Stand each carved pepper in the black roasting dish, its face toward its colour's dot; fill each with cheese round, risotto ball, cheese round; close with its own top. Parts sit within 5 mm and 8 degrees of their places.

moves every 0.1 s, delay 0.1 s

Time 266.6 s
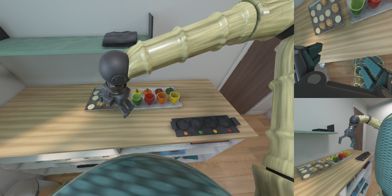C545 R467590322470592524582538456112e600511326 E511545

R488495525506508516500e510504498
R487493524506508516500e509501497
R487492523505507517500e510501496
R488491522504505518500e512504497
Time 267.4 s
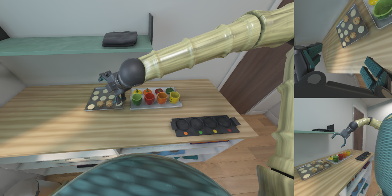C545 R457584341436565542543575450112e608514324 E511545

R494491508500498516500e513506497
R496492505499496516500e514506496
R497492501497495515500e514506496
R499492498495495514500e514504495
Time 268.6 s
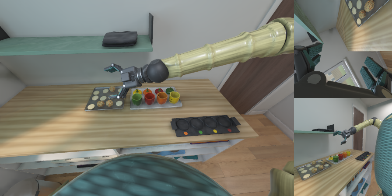C545 R461574340407535511518569430112e626514314 E511545

R525511493485495493500e514495486
R528514494485496491500e513495486
R529515496486498489500e511495487
R530517498487499487500e510496487
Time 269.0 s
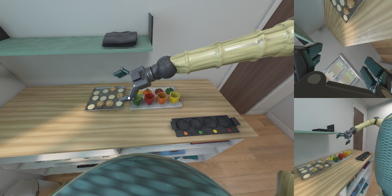C545 R472579338411545496529550419112e631513309 E511545

R533518500488501486500e510496487
R535519502489502485500e509496487
R537519503489504484500e508496488
R539520504490506482500e508496488
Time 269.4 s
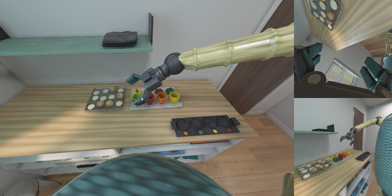C545 R487587338422562488536528411112e637512303 E511545

R540518506491507482500e507495488
R541518508492508482500e507496488
R541517509493509482500e506496489
R542515509494511482500e506496489
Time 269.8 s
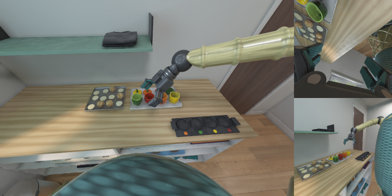C545 R505596341439578487530507405112e641512298 E511545

R541513510495512482500e506496490
R540512510496512483500e505497491
R540510510497512483500e505497491
R539508510498512484500e504497491
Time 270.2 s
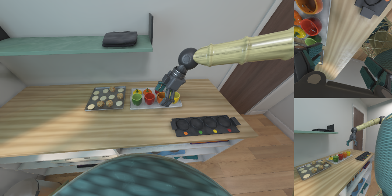C545 R524602345458590490512494401112e645512293 E511545

R537506510499512485500e504497492
R534505509500511487500e504498493
R532504508500511487500e503498494
R530503507500511488500e502498495
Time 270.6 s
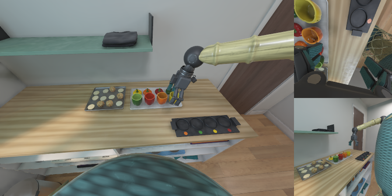C545 R541605350477597494493493401112e648511289 E511545

R527502507501510490500e502498495
R524501506501509491500e502498495
R521500505501508492500e501499496
R518499505501507493500e501499497
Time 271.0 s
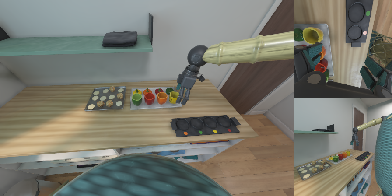C545 R553605353491600498477496403112e650511286 E511545

R515499504501506494500e501499498
R512500503501505495500e501499498
R509500502501504496500e500499498
R505500501
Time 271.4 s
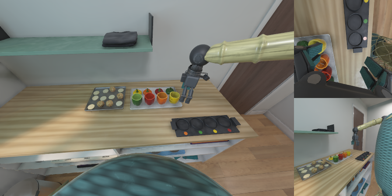C545 R559605355499600500468499405112e651511285 E511545

hold
R500499500
hold
hold
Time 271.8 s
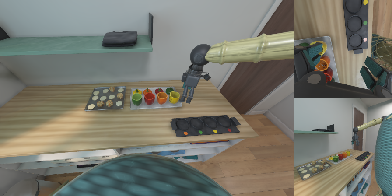C545 R560605355500600500467500406112e651511284 E511545

hold
R499503505
R498507511
R498513520e491505518
R497517528500501499485e490508524
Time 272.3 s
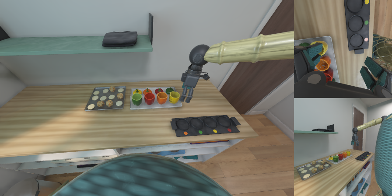C545 R560606357500600500467500406112e650511286 E511545

R497521537e486511529
R496524541e484513531
R496524540e484513530
R496522536e485513527
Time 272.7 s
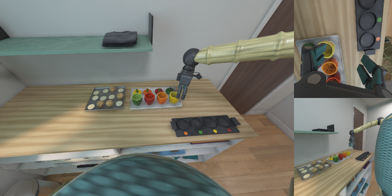C545 R559615372500600499466499406097e644516299 E511545

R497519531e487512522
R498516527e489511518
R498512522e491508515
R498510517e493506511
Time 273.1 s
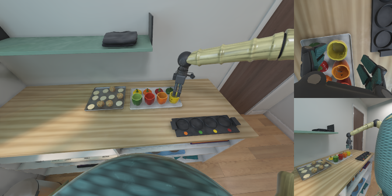C545 R557624386500600499466499406097e637521309 E511545

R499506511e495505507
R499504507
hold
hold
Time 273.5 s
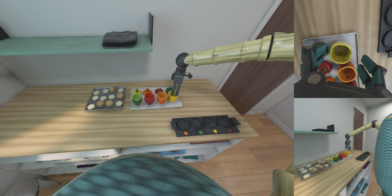C545 R557627392500600500466500406097e635524313 E511545

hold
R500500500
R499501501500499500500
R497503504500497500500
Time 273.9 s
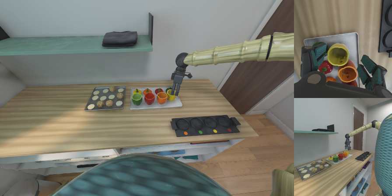C545 R557627392500600500466500406097e635524313 E511545

R494506507500495500500
R492510509500492500500
R492512509500491500500
R494510506500493500500
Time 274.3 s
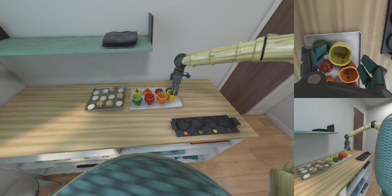C545 R555630395500600500474500404097e633526316 E511545

R497507503e500507505
R499504501500499500500
hold
hold
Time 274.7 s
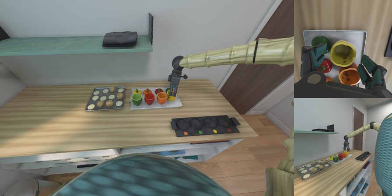C545 R553634397500600500480500402097e631529319 E511545

hold
hold
hold
R499499500500487500500
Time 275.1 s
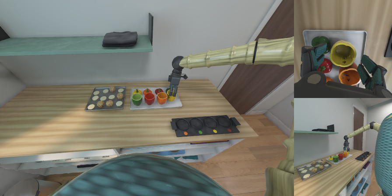C545 R553634397500600500480500402097e631529319 E511545

R499499499500474500500e505507499
R500500499500471500500
R500500500500471500500e506510500
R499499500500470500500
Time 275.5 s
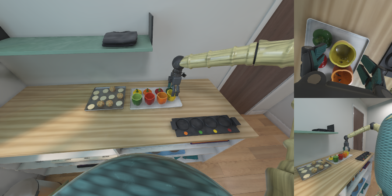C545 R553633396500600500515500401097e633531319 E511545

R499500500500470500500e505509501
R499500500500470500500
R500500500500471500500e505508500
R500500500499471500500
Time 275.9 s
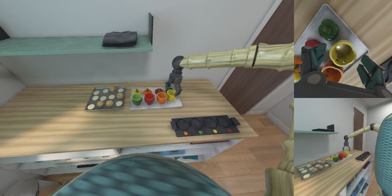C545 R553634396500600500558500418097e635535319 E511545

R500500500499473500500e504509501
R499500500500483500500
R499500499500494500500
hold
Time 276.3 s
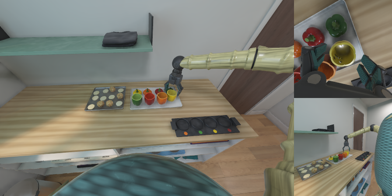C545 R553634396500600500580500441097e637538319 E511545

hold
hold
hold
R500501500501514500500
R500502501501528500500e496494500
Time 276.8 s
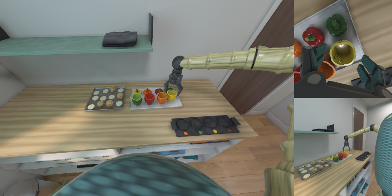C545 R553634396500600500580500441097e637538319 E511545

R500503500500533500500
R500504500500533500500e495494501
R500503500500533500500e496495501
R500504500500533500500
